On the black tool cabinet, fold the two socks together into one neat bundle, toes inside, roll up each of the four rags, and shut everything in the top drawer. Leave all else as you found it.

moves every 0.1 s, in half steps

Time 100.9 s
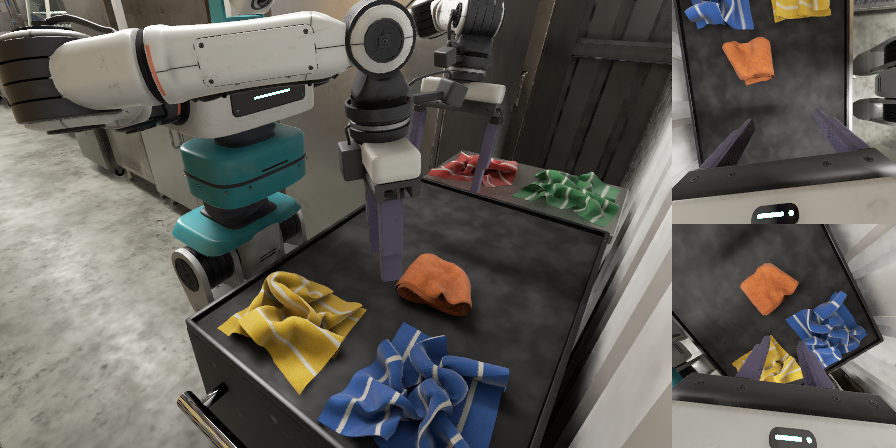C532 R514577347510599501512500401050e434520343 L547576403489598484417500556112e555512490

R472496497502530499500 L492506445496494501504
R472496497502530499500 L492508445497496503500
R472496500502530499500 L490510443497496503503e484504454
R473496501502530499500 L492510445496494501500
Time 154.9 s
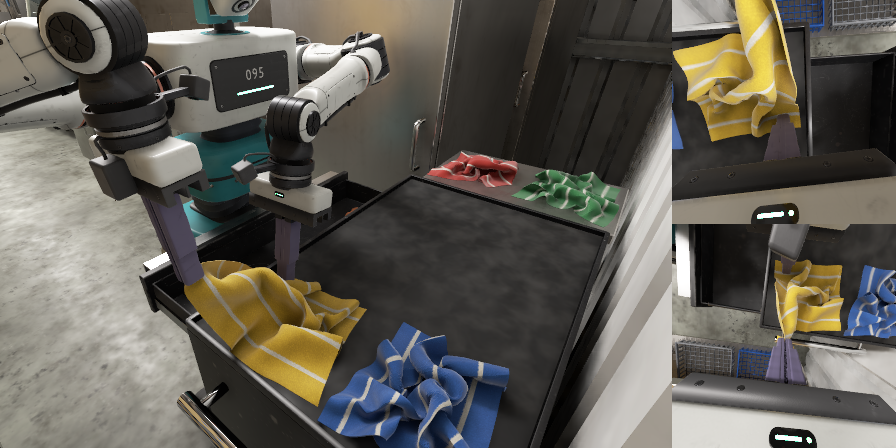C532 R454576338508600502578495438002e378530348 L477606371490598486417500556000e514530449

hold
L500504500
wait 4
L500504500500500500522
hold
hold
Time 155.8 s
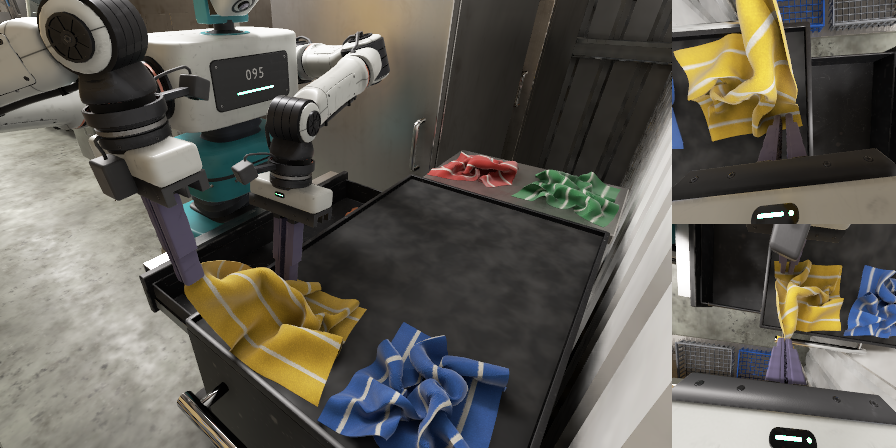C532 R454576338508600502578495438002e378530348 L477606371490598485417500556008e514530449

hold
hold
L498504501
hold
hold
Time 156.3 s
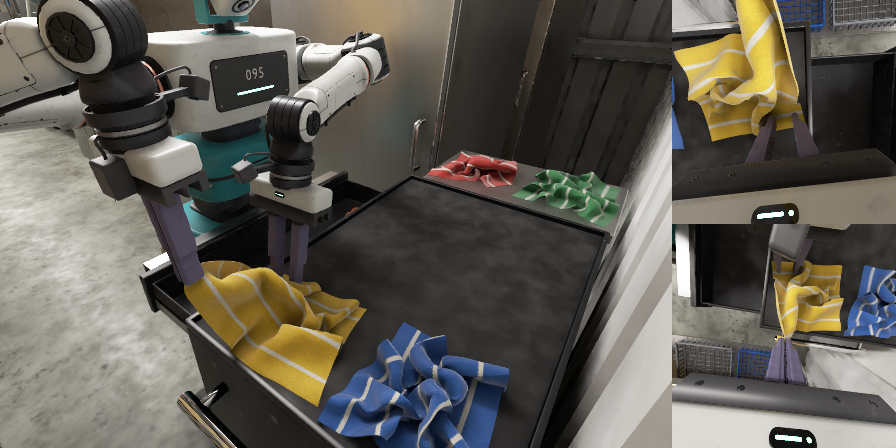C532 R454576338508600502578495438002e378530348 L477606371491598485417500556030e514530449

hold
L500506500
L500506500500500500495
L502506499
L505504496500500500490
L506506495
L506506498500500500490
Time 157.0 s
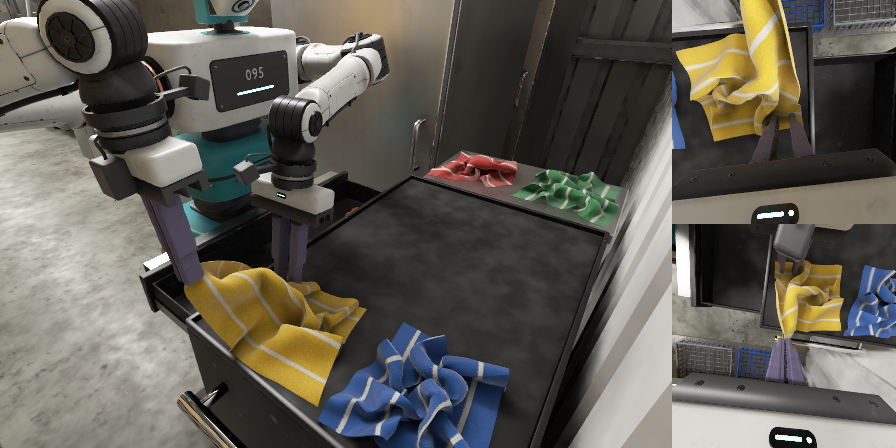C532 R454576338508600502578495438002e378530348 L478606371490598485417501556015e514530449

L506504498
L507504497500500500495
L506504495
L506504495500500500497
